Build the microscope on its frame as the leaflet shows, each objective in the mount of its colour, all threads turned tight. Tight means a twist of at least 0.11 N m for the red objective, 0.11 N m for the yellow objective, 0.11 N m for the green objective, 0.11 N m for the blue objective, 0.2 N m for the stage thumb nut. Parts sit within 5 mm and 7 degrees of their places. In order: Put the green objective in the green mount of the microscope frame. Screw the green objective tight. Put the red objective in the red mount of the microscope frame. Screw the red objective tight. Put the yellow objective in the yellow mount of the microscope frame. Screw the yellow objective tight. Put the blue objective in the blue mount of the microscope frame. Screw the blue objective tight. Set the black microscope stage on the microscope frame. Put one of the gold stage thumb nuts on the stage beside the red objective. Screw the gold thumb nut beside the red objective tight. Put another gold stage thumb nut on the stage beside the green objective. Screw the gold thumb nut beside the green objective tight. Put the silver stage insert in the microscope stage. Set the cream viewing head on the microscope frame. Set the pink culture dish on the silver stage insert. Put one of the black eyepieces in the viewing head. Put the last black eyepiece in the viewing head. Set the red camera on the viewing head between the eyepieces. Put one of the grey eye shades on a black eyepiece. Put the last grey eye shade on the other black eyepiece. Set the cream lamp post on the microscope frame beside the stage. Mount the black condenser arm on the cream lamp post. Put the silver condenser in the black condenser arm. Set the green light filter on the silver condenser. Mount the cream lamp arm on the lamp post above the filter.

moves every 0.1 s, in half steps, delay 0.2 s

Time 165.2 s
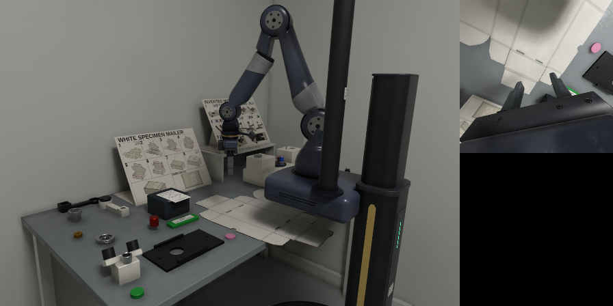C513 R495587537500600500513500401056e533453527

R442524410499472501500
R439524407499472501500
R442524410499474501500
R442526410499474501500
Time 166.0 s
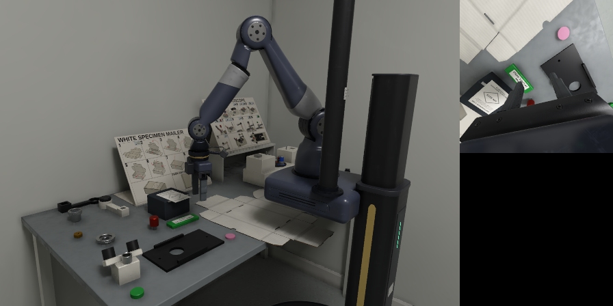C513 R470599496500600500552500415056e513467505

R444536410499472501500
R447538416499474501500
R455538427499478501500
R466536445499484501500
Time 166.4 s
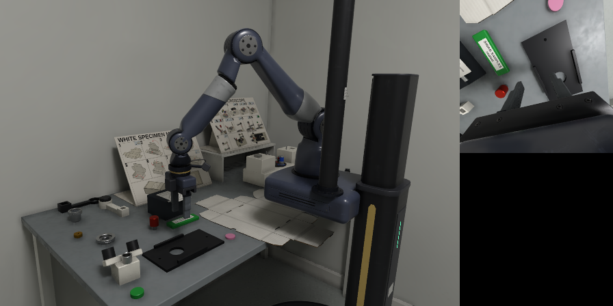C513 R458606476500600501569500428056e505479493

R479528468499492501500
R492516488
R499506499
hold
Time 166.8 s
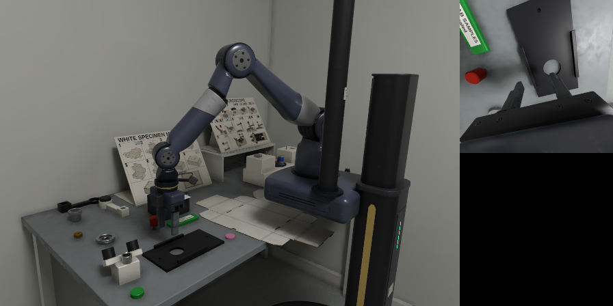C513 R453613468500600500574500433056e501487488

R503498500
hold
hold
hold
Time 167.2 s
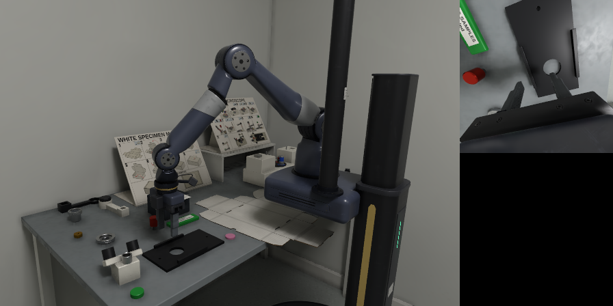C513 R453613468500600500574500433056e501487488

hold
hold
hold
hold
R503498503
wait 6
R501520501500498500500
R501540501
